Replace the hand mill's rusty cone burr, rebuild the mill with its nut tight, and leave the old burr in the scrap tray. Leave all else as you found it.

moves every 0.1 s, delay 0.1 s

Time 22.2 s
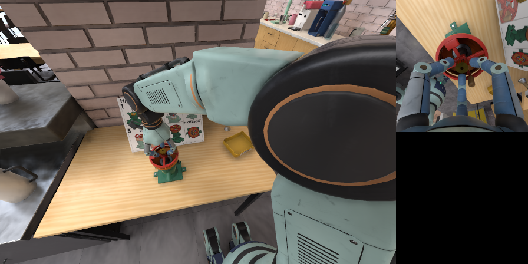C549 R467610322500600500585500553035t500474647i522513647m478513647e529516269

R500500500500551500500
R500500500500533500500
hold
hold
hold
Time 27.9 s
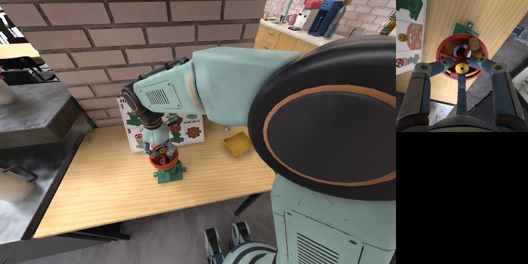C549 R467610322500600500486500401035t500474647i522513647m478512647e529516269

R500500500500554500500
R500500500500555499500
R500500500499553500500
R500500500499554500500
R500500500500554500500
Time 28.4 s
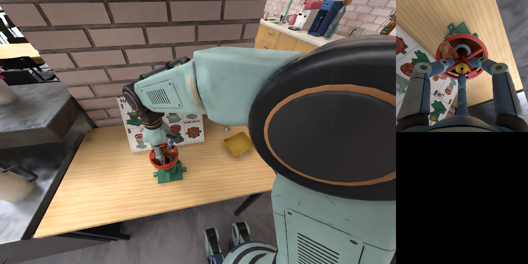C549 R467610322500600500413500451035t500474647i522513647m478512647e529516269

R500500500500555500500
R500500500500554500500
R500500500500556500500
R500500500500555500500
R500500500499555501500
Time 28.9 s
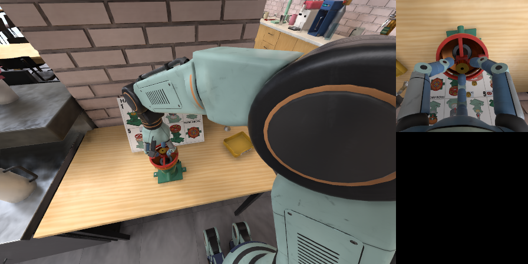C549 R467610322501600500414500550035t500474647i522513647m478512647e529516269

R500500500499554501500
R500500500500554500500
R500500500500554500500
R500500500500554500500
R500500500500554500500
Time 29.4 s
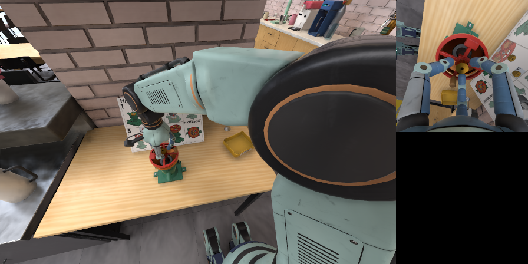C549 R467610322500600500509500600035t500474647i522513647m478512647e529516269

R500500500500554500500
R500500500500554500500
R500500500500554501500
R500500500500555501500
R500500500499555500500
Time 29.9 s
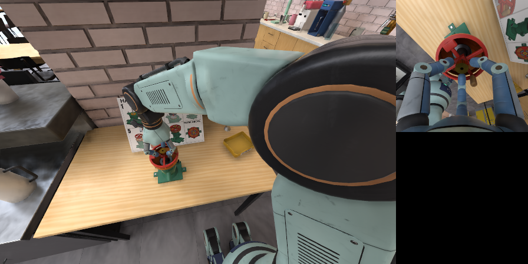C549 R467610322500600500585500553035t500474647i522513647m478512647e529516269

R500500500499551500500
R500500500500531500500
hold
hold
hold
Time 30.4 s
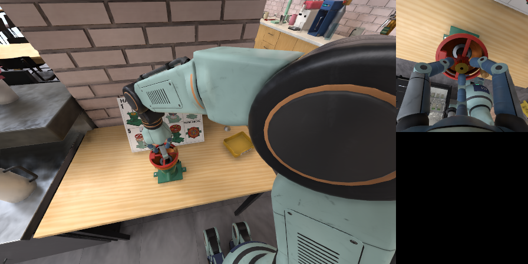C549 R467610322500600500600500496035t500474647i522513647m478512647e529516269

Rt500506499i496497500m505498500
R499501500
Rt500506500i496497500m505498500
Rt500505500i496498500m505497500
Rt500505500i496498500m500499500
Rt500503499i496498498m504497498
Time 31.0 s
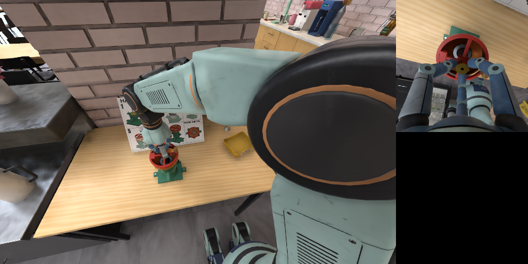C549 R466610322500600500600500497024t500481647i518510647m483510647e529516270

Rt500508496i489494494m511493494
Rt500510495i487492493m514492493
Rt500509495i488493494
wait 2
R500500500500496500500
R500500500500477500500
R500500500501456500500
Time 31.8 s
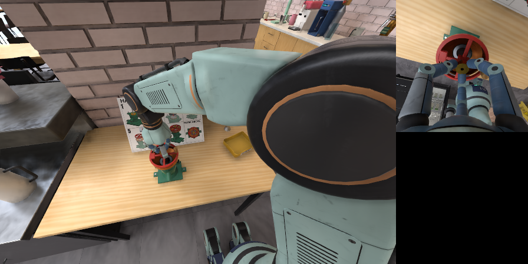C549 R466610322500600500600500503022t500482646i517510646m484509646e529516270

R500500500501446500500t500509496i488492494m514493493
R500499500500446500500t500511495i486491492m516492491
R500499500500444500500t500512494i484490491m517491490
R500500501500444500500t500513494m518491490
R500499500500445500500
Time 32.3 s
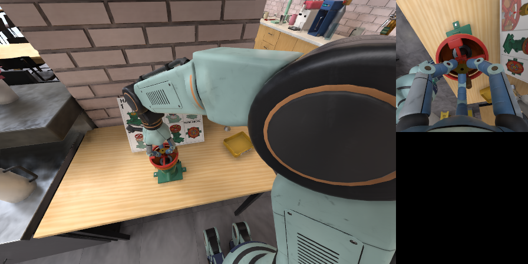C549 R466610322500600500551500586021t500482646i517509646m484509646e529516269

R500499500500445500500
R500499500501445500500
R500499500501444500500
R500499500500445500500
R499499500500445499500
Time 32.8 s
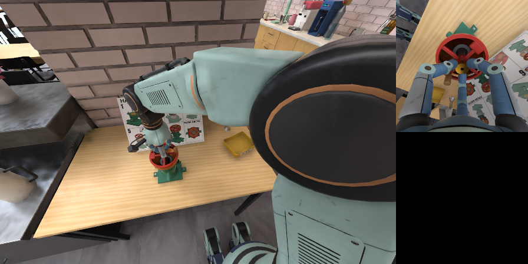C549 R467610322500600500452500588021t500482646i517509646m484510646e529516269

R499499500500445499500
R500499500500444500500
R500499500500445500500
R500499500501444500500
R499499500501444500500
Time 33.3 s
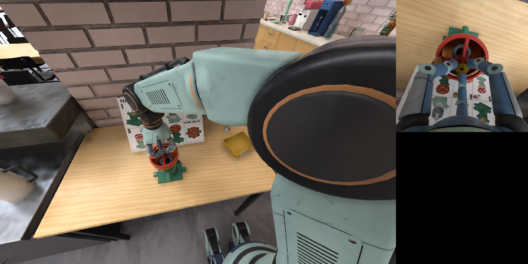C549 R467610322500600500400500492021t500482646i517509646m484510646e529516269

R500499500500444500500i483491491m516490491
R500498500500445500500
R500498500500444500500
R500498500501444500500
R500498500501444500500
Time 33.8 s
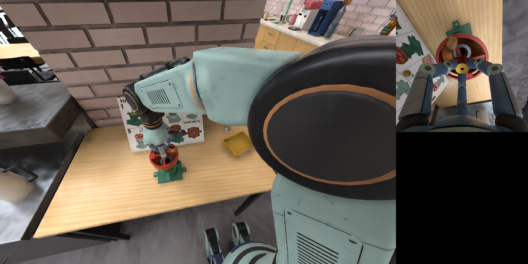C549 R467610322500600500448500414021t500482646i517509646m484509646e529516269

R500497500500446500500
R500497500500445500500
R500497500501444500500
R500497500501448500500
R500497500500467500500
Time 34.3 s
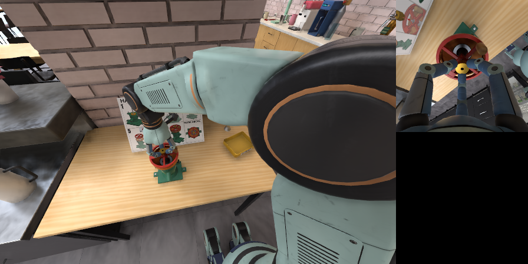C549 R467610322500600500546500411021t500482646i516509646m484509646e529516269

R500497500500488500500
hold
hold
Rt500510496i487493493m513493493
R500498500t500503499i496497498m505497498
R500499500500503500500t500499500i501500500m499500500
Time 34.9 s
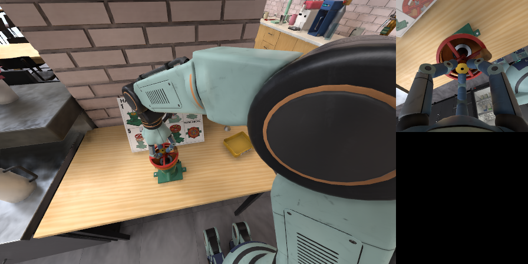C549 R466610322500600500562500422022t500482646i517510646m484510646e529516269

R500499500500510500500t500497500i503502500m497501500
R500500500500528500500t500495500i504503500m496502500
R501501500500545500500
R501501499500553500500i502501500m497502500
R500501499500554500500t500499500
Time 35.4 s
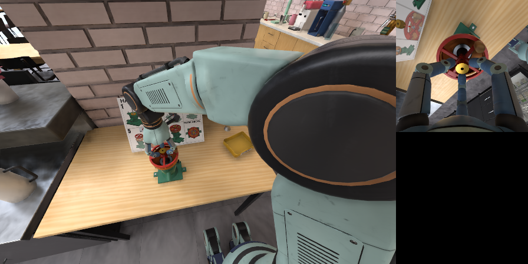C549 R467610322500600500517500401032t500476647i521512647m480512647e529516269

R500500500499554500500t500499500
R500500500499554500500t500499500
R500500500500554500500
R500500500500555500500
R500500500500554500500
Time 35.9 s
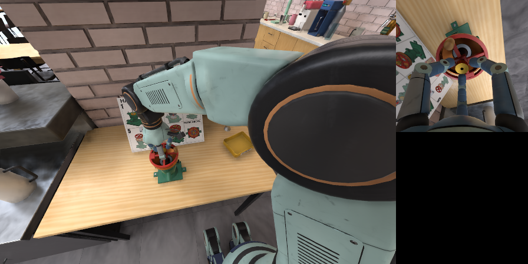C549 R467610322500600500424500435034t500475647i521512646m478513647e529516269

R500501500500554500500
R500500500500555501500
R500500500500554501500
R500500500499555500500
R500500500499554500500
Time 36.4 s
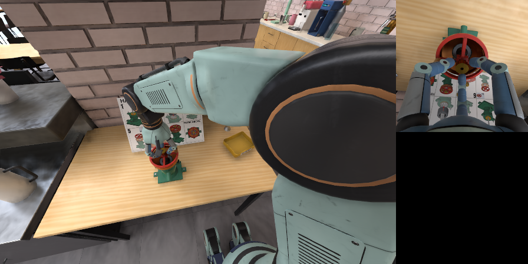C549 R466610322500600500405500531034t500475647i521512646m478513647e529516269

R500500501500554500500
R500500500500555500500
R500500500500554501500
R500500500500554501500
R500500500500554500500
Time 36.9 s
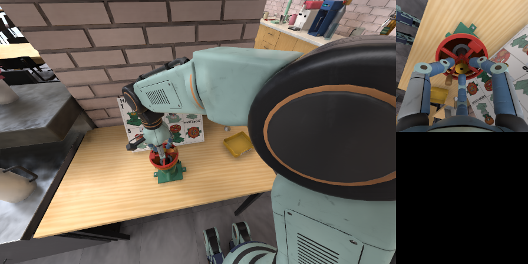C549 R467610322500600500488500599034t500475647i521512646m478513647e529516269

R500500500499555500500
R500500500500555501500
R500500500500554500500
R500500499500553500500
R500500500500555500500
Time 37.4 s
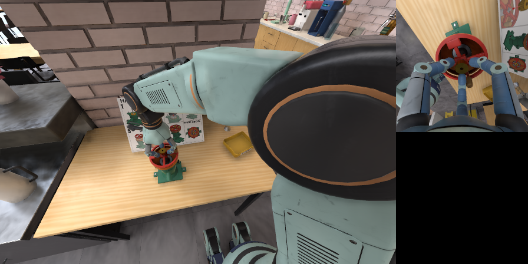C549 R466610322500600500572500569034t500475647i521512646m478513647e529516269

R500500500500554500500
R500500500500551501500
R500500500500532501500
R500500500500511500500
hold
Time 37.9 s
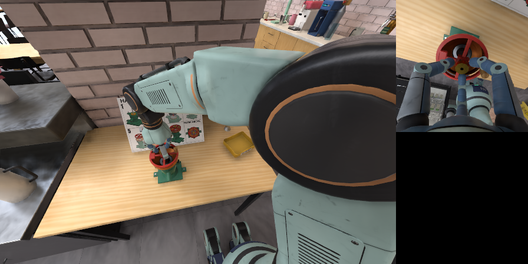C549 R467610322500600500600500496034t500475647i521512646m478513647e529516269

hold
Rt500505500i496498500m504497500
hold
Rt500505500i496498500m505497500
Rt500505500i496498500m505497500
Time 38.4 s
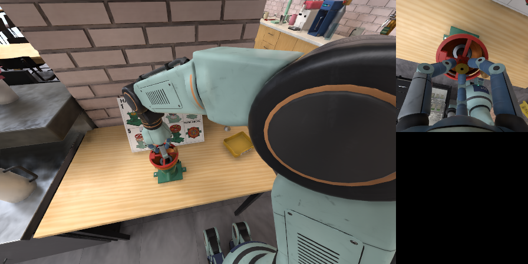C549 R466610322500600500600500496026t500479647i518511647m481511647e529516269

Rt500505500i496498500m505497500
Rt500502499i497498499m504498498
Rt500507496i491494495m510494494
Rt500512493i484491491m516491490
Rt500514493i483490490m518490490
Rt500511495i486492492m515491492
R500499500500496500500t500509496i488494494m512493494
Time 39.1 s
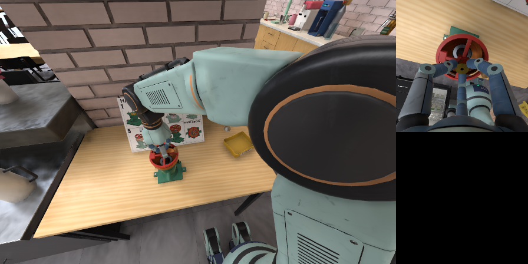C549 R466610322500600500600500497021t500482646i516509646m484509646e529516269

R500499500500477500500
R500499500500456500500i489493494
R500499500500446500500t500510496i488492494m514493493
R500499500500446500500t500511495i487491493m516492492
R500499500500445500500t500513494i485490491m517491490
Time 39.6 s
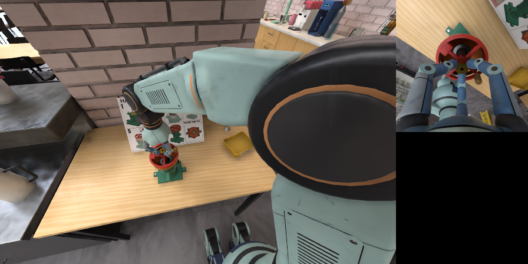C549 R466610322500600500587500549021t500482646i516510646m484509647e529516269

R500499500500445500500i484490491m518491490
R500499500500444500500
R500499500501445500500
R500499500501445500500
R500499500500444500500
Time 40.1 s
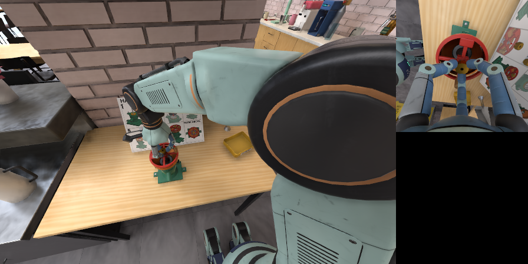C549 R467610322500600500502500600021t500482646i516509646m484509646e529516269

R500499500500445500500
R500499500500446500500
R500499500500444500500
R500499500501444500500
R500499500501445500500
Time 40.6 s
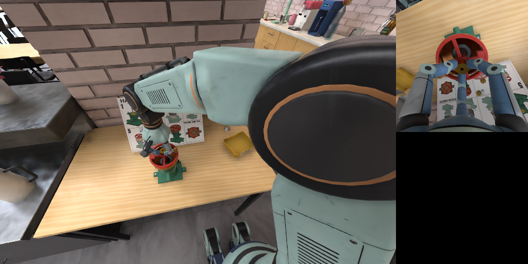C549 R467610322500600499410500543021t500482646i516509646m484509646e529516269

R500499500500444500500
R500499500500445499500
R500498500501445500500
R500498500501445500500
R500498500500446500500
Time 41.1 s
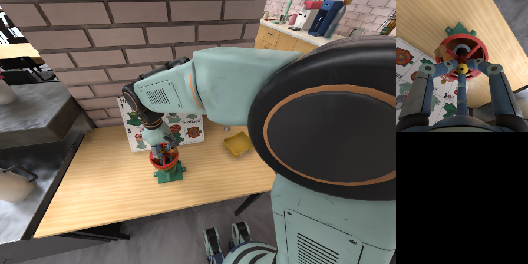C549 R467610322500600500412500452021t500482646i516509646m484509646e529516269

R500499500500446500500
R500499500500444500500
R500499500501444500500
R500499500501445500500
R500499500501444500500
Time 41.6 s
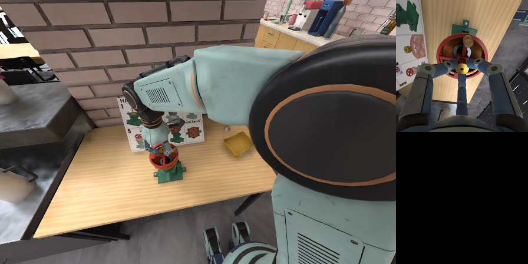C549 R466609322500600500497500400021t500482646i516509646m484509646e529516269

R500499500500449500500
R500500500500469500500
R500500500
R500500500500498500500t500511495i487491492m515492492
Rt500509496i489493494m512493494
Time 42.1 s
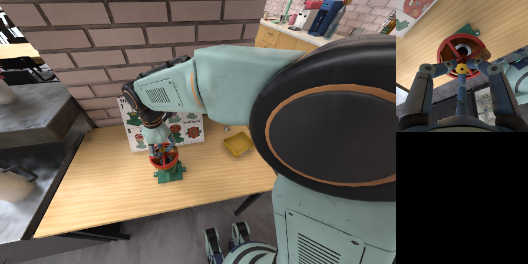C549 R466609322500600500562500422021t500482646i516509646m484509646e529516269

hold
R500499500
R500494500
R500489499
R498484497500502500500
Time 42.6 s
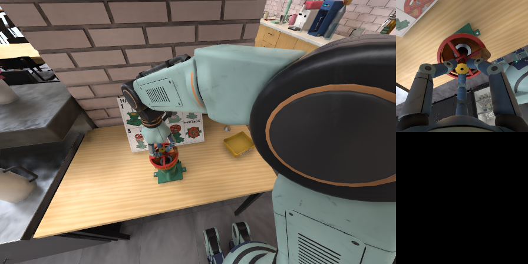C549 R466608322500600500563500422021t500482646i516509646m484509646e529516269

R493481493500504500500t500511495i487492493m513492493
R481485482500509500500t500512495i485491492m515491492
R469491470500514500500t500514493i483490490m517490490
R463497464500516500500
R462501463499517500500
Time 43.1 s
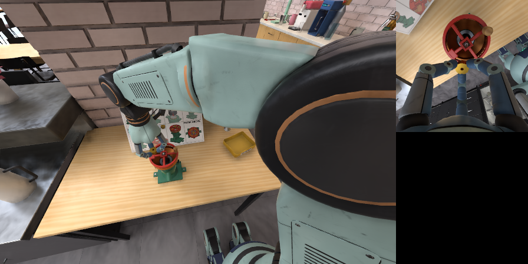C549 R457600313500600500549500413021t500482646i516509646m484509646e526516266

R462506463499517500500t500513494
R464514465499517500500
R469527470499514500500
R477538479500510501500
R486547487500507501500
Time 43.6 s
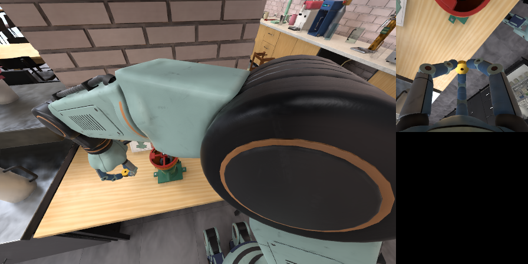C549 R438609295501600500522500403021t500482646i516509646m484509646e514520264

R494552494
R498553499
R500553501
R501550501
R501548500
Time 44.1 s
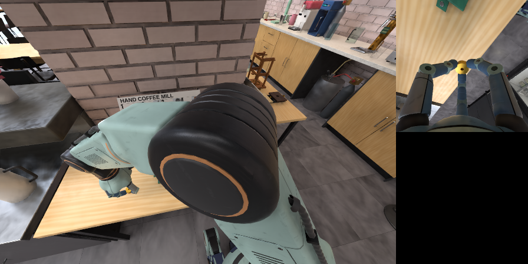C549 R435634292501600500518500402021t500482646i516509646m484509646e506526268

R500538500
R500526500
R500518500
R500513500t500511495i486492493m514491493
R500507500t500509496i488494494m511493494
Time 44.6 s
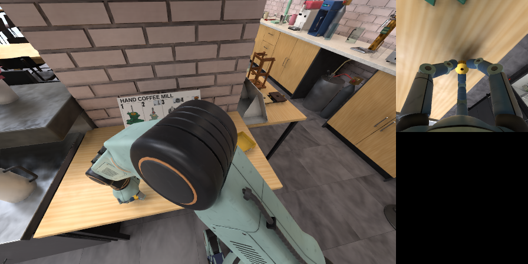C549 R435653292500600500518500402021t500482646i516509646m484509646e499534271

R501502500
Rt500510496i488493494m512492494
Rt500509496i489493494m512493494
R500501500t500507497i491494495m510494495
Rt500503499i497498499m504498499
R500500500t500499500i501501500m499501500
Rt500497500i503502500m497502500
R500498500t500495500i504502500m496502500
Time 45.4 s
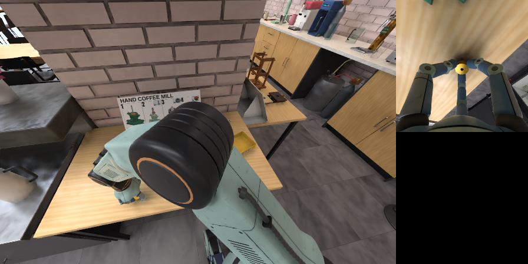C549 R436654292500600500518500402023t500481646i517510646m483509647e498534272

R500488500t500482500i515508500m485509500
R500476500t500473500i523513500m477514500
R500464500t500466500i530517500m471518500
R500454500t500465500i533519500m468519499
R500449500t500474500i526515500m475514499
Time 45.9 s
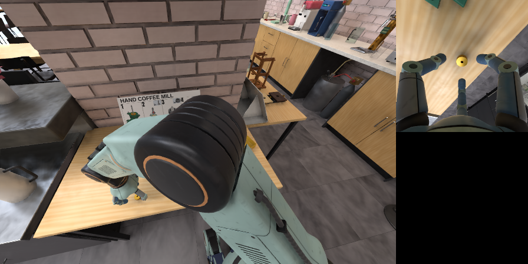C549 R436645292500600500518500402077t500452647i539523647m460523647e502530270

R500447500t500485499
R502447502500501500500
R506449505499503499500
R512451512499506499500t500499500m499501500
R519457519500509500500
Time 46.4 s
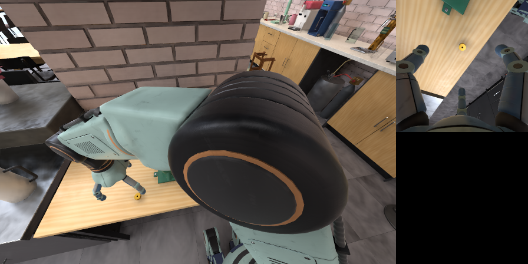C549 R437616293500600500516500401133t500426646i565537647m436537647e513521265

R527469526500512500500
R533480531500515499500
R536490535500516499500
R537498537500517499500
R538505537500517500500
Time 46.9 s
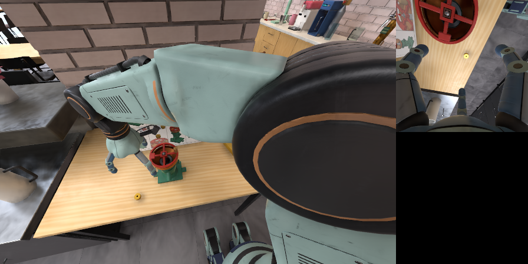C549 R454601310500600500489500401134t500425647i565537647m435538647e526516266

R534512533500516500500
R522522522500511499500
R511530511501505499500
R503527504
R501519501
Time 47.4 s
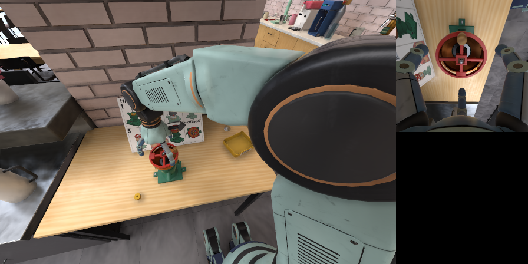C549 R466610322500600499469499405134t500425647i565537647m435538647e529516269

R500511500
hold
hold
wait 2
R500501499t500507500i495497500m505497500
R500502499t500513500i490494500m511494500
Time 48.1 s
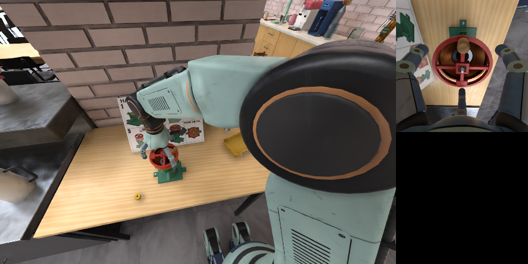C549 R466616322500600500469500405134t500425647i565537647m435538647e527517271

R500501500500501500500i490494500m510494500
Rt500507500i491495500m510494500
Rt500496501i497499501m503498501
Rt500503502i489493502m512492502
R500500500t500512502i480488501m521488501
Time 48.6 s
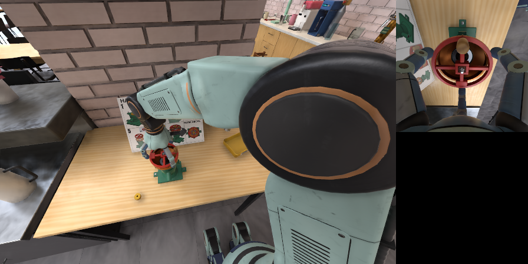C549 R467616322500600500468500405116t500434647i557533647m443533646e527517271

Rt500516501i476487500m525486500
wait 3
R500500500
R500495500
R501489500
R502482500
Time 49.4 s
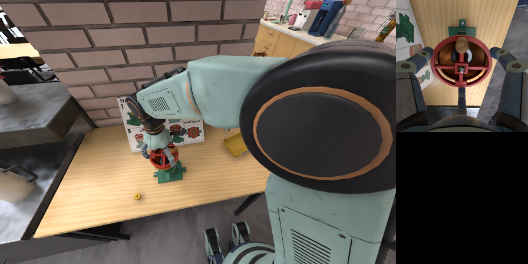C549 R467615322500600500468500405113t500434648i555531647m445531647e528517271

R505478499
R520478498
R537483496
R548490495
R552497495
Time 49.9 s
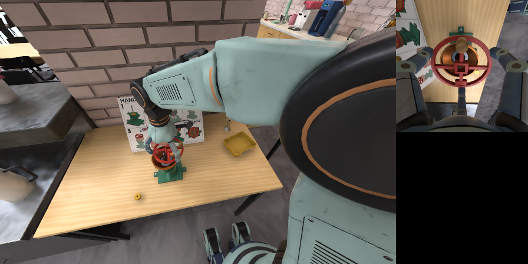C549 R475606321500600500468500405113t500434648i555531647m445531647e536513265

R552503495
R550509495
R544521496
R537533497
R524543498
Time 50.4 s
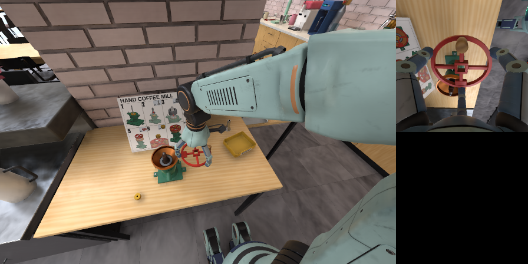C549 R502610319499600500468500405113t500434648i555531647m445531647e548508255

R513549499
R504550500
R501551501
R500551500
R500547500i476489499
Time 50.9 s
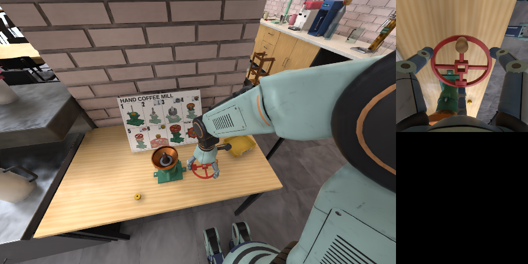C549 R509636318500600499468499405113t500434648i555531647m445531647e542512266

R500537500
R500526500
R500517500
R500513500
R500506500
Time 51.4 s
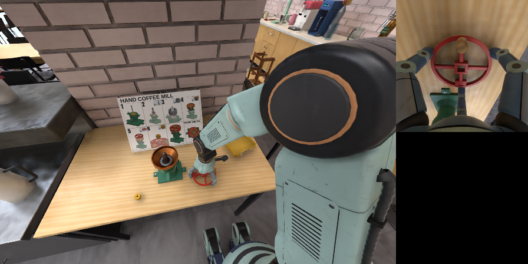C549 R509655318500600499468499405113t500434648i555531647m444531647e535519278

hold
hold
Rt500507501i488494501m512494501
Rt500501500i500500501m501500500
Rt500498500i502501500m498501500
R500500499t500496500i504502500m497502500
